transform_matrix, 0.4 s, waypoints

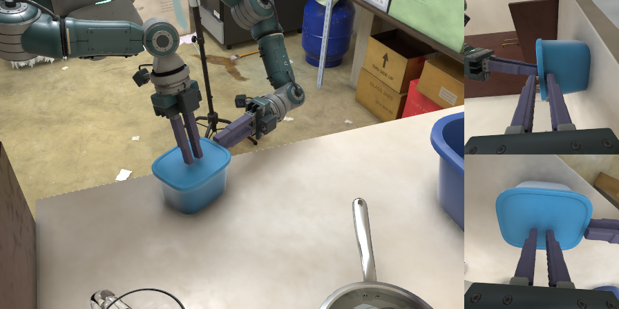R 363 102 104, 24 9 -97, -37 93 0, 13. L 326 174 81, 37 -93 0, 0 0 -100, 17. Camera 1012 -114 667, -70 32 -64, 43 90 -1
right matrix: -0.897 -0.372 0.239 0.363 -0.359 0.928 0.095 0.102 -0.257 -0.001 -0.966 0.104; gripper: 0.013
left matrix: -0.929 -0.001 0.371 0.326 -0.371 0.000 -0.929 0.174 0.001 -1.000 0.000 0.081; gripper: 0.017

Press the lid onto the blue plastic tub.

right matrix: -0.897 -0.371 0.241 0.363 -0.359 0.929 0.095 0.102 -0.259 -0.001 -0.966 0.171
left matrix: -0.928 -0.001 0.371 0.326 -0.371 0.000 -0.928 0.174 0.001 -1.000 0.000 0.081
